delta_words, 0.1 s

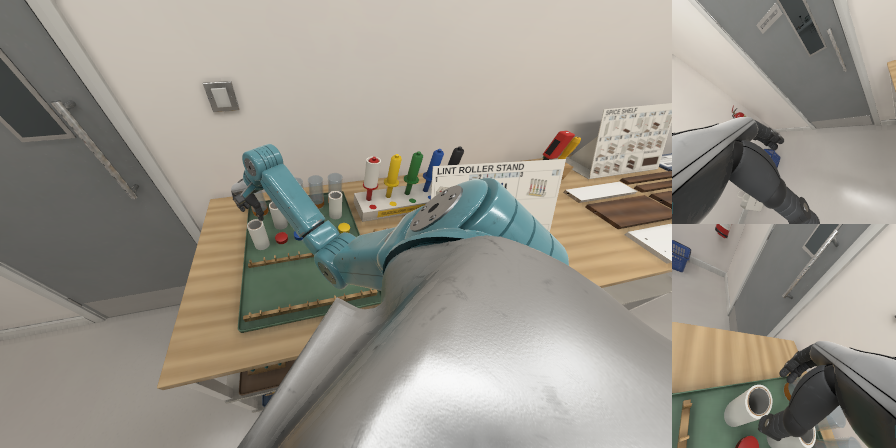R -255 460 499, 1 100 0, -81 1 59, 60, tips 15 9 124, 21 84 125, 4 85 125. L -536 88 -141, 0 100 0, 85 0 -53, 96, tips 15 12 123, 21 -106 124, 4 -106 125. Base. Head -58 46. Camera 617, 0 72 70, 100 0 0

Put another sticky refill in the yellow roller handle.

R left 4 down 14 near 4 tipleft 1 close 1t500500500i500500500m500499500 L right 0 B500500500
